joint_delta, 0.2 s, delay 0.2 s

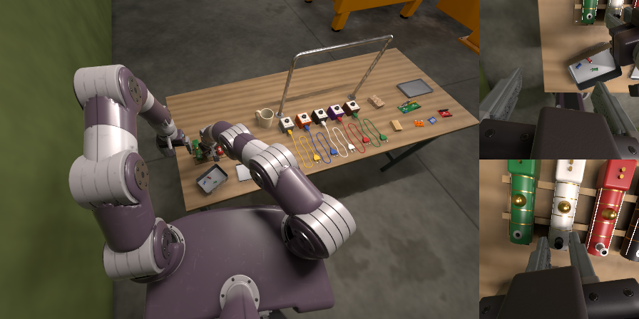R joints -30 84 18 37 0 27 1, 549 88 68, 20 11 -97, 49 -87 0, 28. L joints 2 39 21 95 0 24 -2, 461 202 238, 0 0 -100, 0 -100 0, 94. Torso joints 900. Camera 8 -6 957, 47 -6 -88, -12 -99 0

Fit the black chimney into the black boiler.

R500502499498500502500472
